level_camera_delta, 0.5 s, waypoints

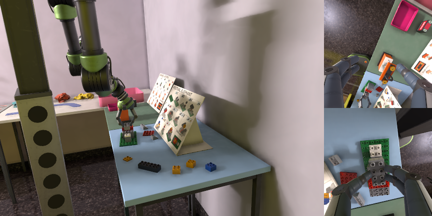R -219 394 1177, -5 100 -1, -99 -5 -15, 25, tips 0 -22 144, 12 21 147, -12 21 146. L -453 129 1640, 0 100 0, 82 0 57, 84, tips 0 51 146, 12 -50 147, -12 -50 147. Base. Camera 492, -2 26 97, 100 6 0

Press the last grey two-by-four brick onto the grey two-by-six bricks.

R500517503500502500485t500524490i500479492m500481493 L500500500500500500501t500500500i500500500m500500500 B500500500
